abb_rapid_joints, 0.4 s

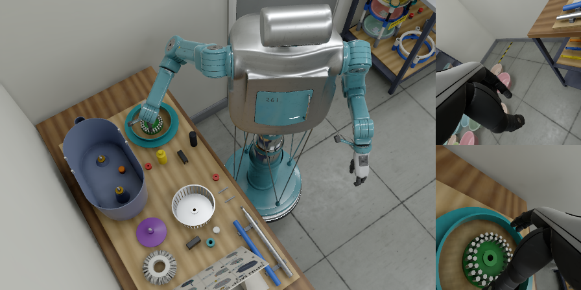R joints -52 24 37 106 25 -100 147, -49 -543 80, 1 0 -100, -99 -16 -1, 96, tips 15 -19 119, 21 112 120, 4 113 122. L joints -19 14 3 138 6 -81 16, 319 280 188, 0 0 -100, -99 -13 0, 22, tips 15 -21 124, 15 -72 125, 6 -43 74. Torso joints 465. Base. Camera 979 -244 1775, -46 0 -89, 3 100 -2
T_ROB_R: MoveAbsJ [-51.9,24.4,36.5,105.5,25.5,-100.4,146.7], vmax, fine, tool0;
T_ROB_R: g_MoveTo 96.0;
T_ROB_R: Set_thumb [15.2,-18.8,118.7];
T_ROB_R: Set_index [20.9,112.3,120.3];
T_ROB_R: Set_middle [4.4,113.3,121.6];
T_ROB_L: MoveAbsJ [-18.8,14.2,3.1,138.4,5.9,-81.4,15.5], vmax, fine, tool0;
T_ROB_L: g_MoveTo 22.0;
T_ROB_L: Set_thumb [14.8,-20.8,124.2];
T_ROB_L: Set_index [15.2,-72.4,125.0];
T_ROB_L: Set_middle [6.1,-43.2,74.2];
Set_torso [465.4];
Set_base [0.0,0.0,0.0];

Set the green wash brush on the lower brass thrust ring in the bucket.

T_ROB_R: MoveAbsJ [-50.1,24.5,34.7,102.3,24.2,-98.8,146.5], vmax, fine, tool0;
T_ROB_R: Set_thumb [15.1,-19.0,118.6];
T_ROB_R: Set_index [20.9,112.5,120.2];
T_ROB_L: Set_thumb [14.6,-20.5,124.3];
T_ROB_L: Set_index [14.9,-72.6,125.0];
T_ROB_L: Set_middle [6.1,-42.9,74.1];
